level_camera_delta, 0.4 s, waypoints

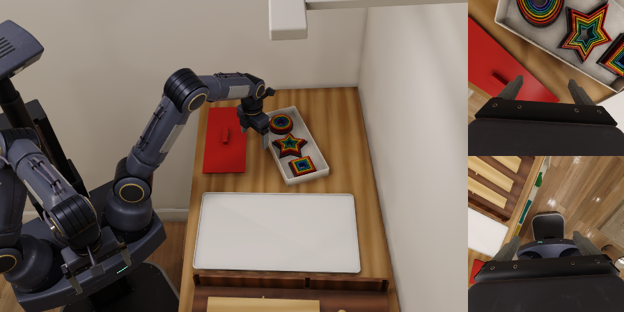R -377 1047 606, 0 100 0, -85 0 -53, 110. L -28 1288 1243, 0 100 0, 64 0 -77, 94. Base. Camera 1358, -6 74 67, 100 8 0

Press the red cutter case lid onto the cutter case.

R500500500500500500500 L437500539500553501500 B500500500
